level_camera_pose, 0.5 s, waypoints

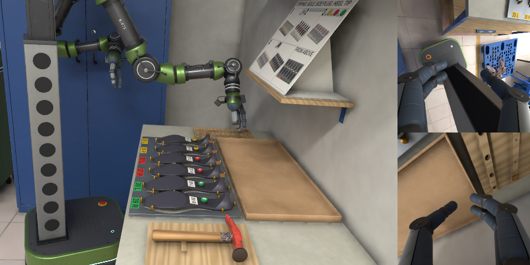R 210 435 1346, 34 94 6, 30 -17 94, 22, tips 0 -20 145, 12 19 147, -12 19 147. L -361 359 1601, 15 91 -39, -4 -39 -92, 58, tips 0 39 146, 12 -37 147, -12 -37 147. Base. Camera 1321, 3 33 94, 100 -9 0
R553609586534594506530483594022t500500500i500500500m500500500 L410590650515591461496461408058t500500500i500500500m500500500 B500500500

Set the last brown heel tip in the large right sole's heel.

R565611619535593505531483594022t500499500i500501500 Li500499500
